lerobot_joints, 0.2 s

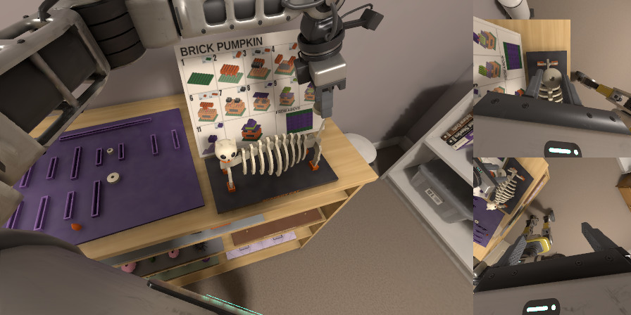R joints 168 40 -127 87 -37 115 -141, 316 -251 553, 0 0 -100, 0 -100 0, 110. L joints 89 13 -85 79 -89 75 -6, 502 -52 221, 10 -33 -94, -95 -32 1, 37. Torso joints 481. Base. Head 17 53. Camera 111 21 506, 58 17 -80, 29 -96 0
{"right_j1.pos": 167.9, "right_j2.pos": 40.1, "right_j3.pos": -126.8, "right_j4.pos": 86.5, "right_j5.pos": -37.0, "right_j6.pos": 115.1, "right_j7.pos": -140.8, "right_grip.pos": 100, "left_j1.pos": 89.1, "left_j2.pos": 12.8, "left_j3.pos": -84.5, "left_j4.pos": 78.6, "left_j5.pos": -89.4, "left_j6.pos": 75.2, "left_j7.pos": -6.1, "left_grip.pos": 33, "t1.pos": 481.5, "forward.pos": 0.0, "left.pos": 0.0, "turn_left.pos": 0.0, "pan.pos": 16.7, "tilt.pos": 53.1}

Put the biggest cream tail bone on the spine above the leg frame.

{"right_j1.pos": 167.9, "right_j2.pos": 40.0, "right_j3.pos": -126.8, "right_j4.pos": 86.5, "right_j5.pos": -36.9, "right_j6.pos": 115.1, "right_j7.pos": -140.8, "right_grip.pos": 100, "left_j1.pos": 88.1, "left_j2.pos": 8.8, "left_j3.pos": -85.0, "left_j4.pos": 72.4, "left_j5.pos": -90.2, "left_j6.pos": 73.8, "left_j7.pos": -8.5, "left_grip.pos": 1, "t1.pos": 481.4, "forward.pos": 0.0, "left.pos": 0.0, "turn_left.pos": 0.0, "pan.pos": 16.6, "tilt.pos": 53.0}
